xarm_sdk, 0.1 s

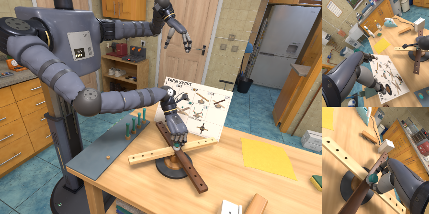R 627 -17 137, 0 1 -100, 84 -54 0, 16, tips 15 25 124, 15 67 125, 7 45 62, -10 43 56, -22 42 51. L 478 263 479, 0 0 -100, -100 0 0, 96, tips 15 12 123, 21 -106 124, 4 -106 125, -13 -107 122, -28 -104 102. Base. Camera 752 -606 648, -31 81 -50, 91 40 8
right.set_servo_cartesian([626.9, -17.1, 137.5, -179.8, -0.4, 57.3])
right.set_gripper_position(140)
right.move_thumb(15.2, 25.2, 123.7)
right.move_index(15.4, 66.8, 125.0)
right.move_middle(6.6, 45.3, 62.5)
right.move_ring(-9.9, 43.2, 55.6)
right.move_little(-21.9, 42.0, 50.7)
left.set_servo_cartesian([477.6, 263.0, 478.6, 179.9, 0.0, -90.0])
left.set_gripper_position(850)
left.move_thumb(15.1, 12.0, 123.1)
left.move_index(21.1, -105.6, 124.2)
left.move_middle(4.0, -106.2, 125.3)
left.move_ring(-12.5, -106.9, 121.5)
left.move_little(-28.1, -104.4, 102.2)
base.move(0.0, 0.0, 0.0)

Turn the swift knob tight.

right.set_servo_cartesian([626.1, -17.4, 137.8, -180.2, 0.1, 47.4])
right.set_gripper_position(17)
right.move_thumb(15.2, 26.6, 123.2)
right.move_index(15.5, 65.8, 124.5)
right.move_middle(6.6, 45.3, 62.4)
right.move_ring(-10.1, 43.5, 55.4)
right.move_little(-21.6, 42.0, 50.6)
left.set_servo_cartesian([477.1, 262.7, 478.8, 180.0, 0.0, -90.0])
